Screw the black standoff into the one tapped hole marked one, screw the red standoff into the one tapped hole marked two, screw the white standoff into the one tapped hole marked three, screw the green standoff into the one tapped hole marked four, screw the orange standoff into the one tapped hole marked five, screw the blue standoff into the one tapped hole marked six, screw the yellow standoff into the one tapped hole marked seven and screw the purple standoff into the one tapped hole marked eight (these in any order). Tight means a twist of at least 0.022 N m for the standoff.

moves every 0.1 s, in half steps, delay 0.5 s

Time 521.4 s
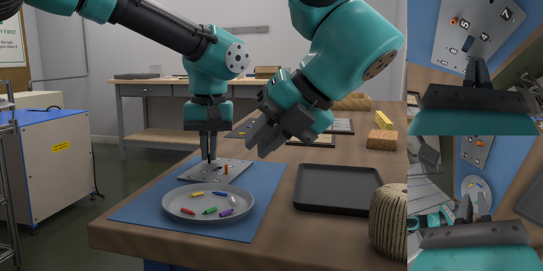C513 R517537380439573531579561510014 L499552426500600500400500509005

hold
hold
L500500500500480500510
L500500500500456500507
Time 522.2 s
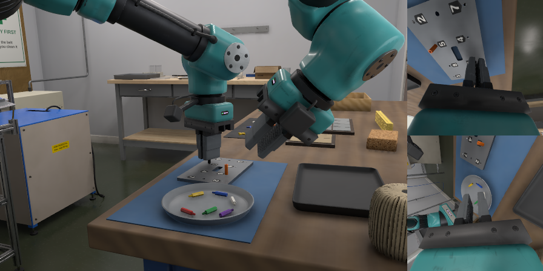C513 R517537380439573531579561510014 L499552426500600500435500576005

L500500500500394500500
L500500500500396500500
L501500502500394500500
L500500500500394500500
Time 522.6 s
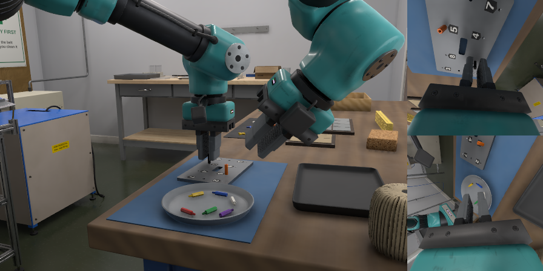C513 R517537380439573531579561510014 L499552426500600500403500526012

L500500500501396502500
L500500500501396502500
L500502500500394500500
L500500500502394499500
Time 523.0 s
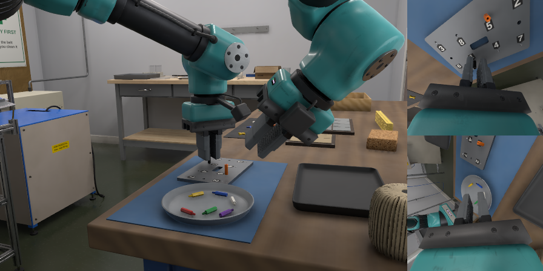C513 R517537380439573531579561510014 L499552426500600500414500449012

L500500500500396500500
L500500500500396500500
L500500500500396500500
L500500500500396500500
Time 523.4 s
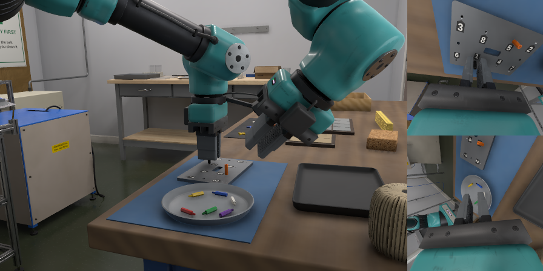C513 R517537380439573531579561510014 L499552426500600500477500403012

L500500500500396500500
L500500500500394500500
L500500500500398500500
L500500500500394500500
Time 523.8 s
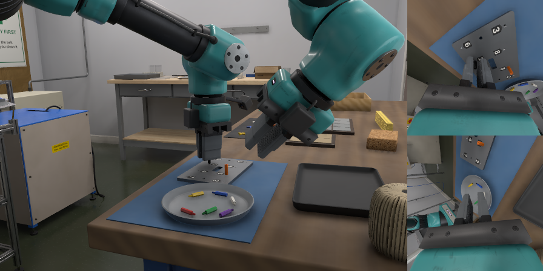C513 R517537380439573531579561510014 L499552426500600500545500411012

L500500500500396500500
L500500500500396500500
L500500500500394500500
L500500500500394500500
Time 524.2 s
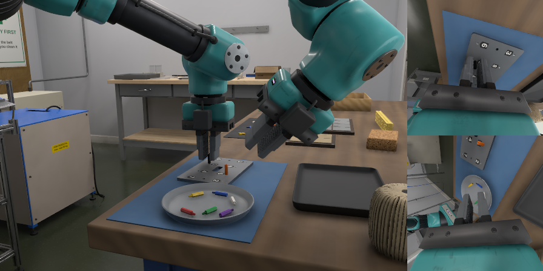C513 R517537380439573531579561510014 L499552426500600500598500479012

L500500500500396500500
L500500500501396502500
L500500500501396502500
L500500500500412500500
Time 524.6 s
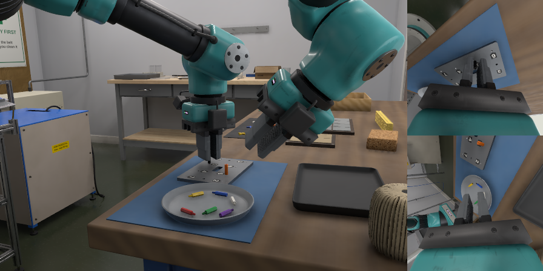C513 R517537380439573531579561510014 L499552426500600500589500546012

L500500500502438499496
L500500500500478500500
L500500500500520500497
L500500500500558500500
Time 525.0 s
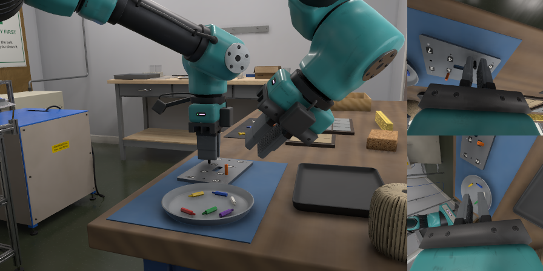C513 R517537380439573531579561510014 L499552426500600500519500598012

L500500500500588500500
L500500500500604500500
L500500500500604500500
L500500500500604500504
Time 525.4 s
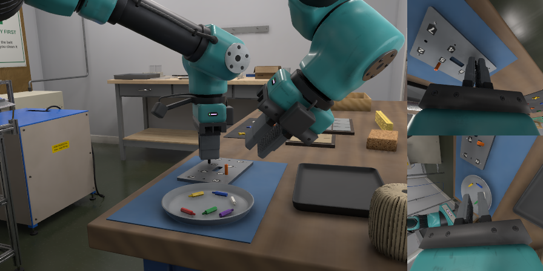C513 R517537380439573531579561510014 L499552426500600500483500599006

L500500500498606501500
L500500500498606501500
L500500500500604500500
L500500500500604500500
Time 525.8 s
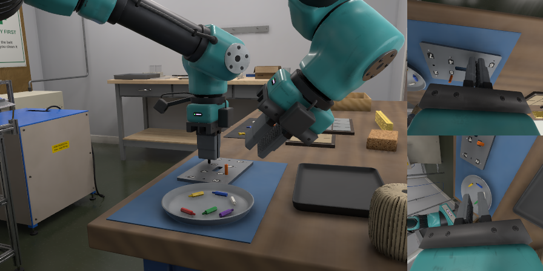C513 R517537380439573531579561510014 L499552426500600500541500591004

L500500500500602500500
L500500500500606500500
L500500500498606501500
L500500500498604501500
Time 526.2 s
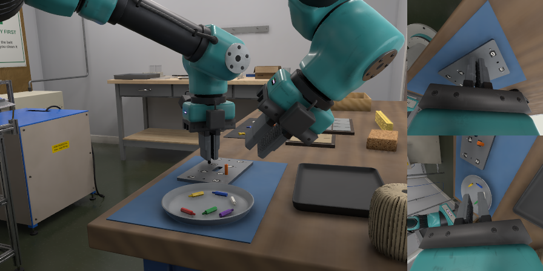C513 R517537380439573531579561510014 L499552426500600500594500535004

L500500500500604500500
L500500500500606500500
L500500500500604500500
L500500500500604500500
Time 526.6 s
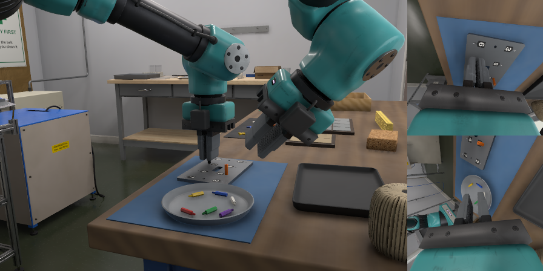C513 R517537380439573531579561510014 L499552426500600500585500448004

L500500500500606500500
L500500500500604500500
L500500500500606500500
L500500500500604500500
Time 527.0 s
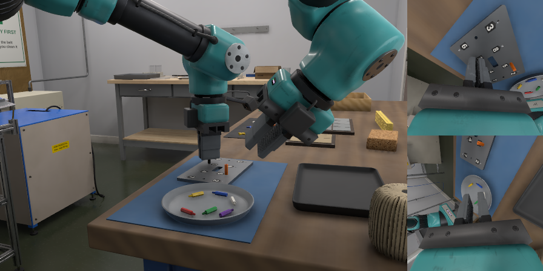C513 R517537380439573531579561510014 L499552426500600500523500403004

L500500500500604500500
L500500500500604500500
L500500500500606500500
L500500500500606500500
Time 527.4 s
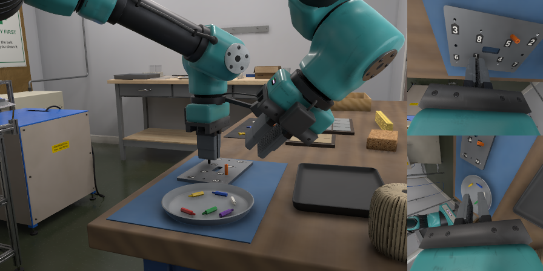C513 R517537380439573531579561510014 L499552426500600500446500416004

L500500500500604500500
L500500500500604500500
L500500500500594500500
L500500500498570501500
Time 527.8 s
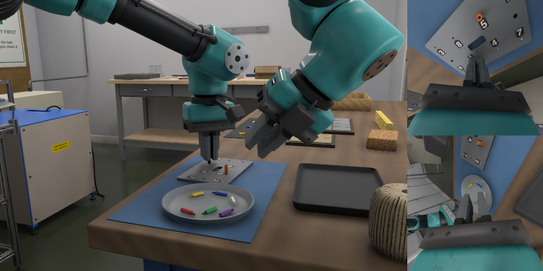C513 R517537380439573531579561510014 L499552426500600500402500480004

L500500500498544501500
L500500500500520500500
hold
hold
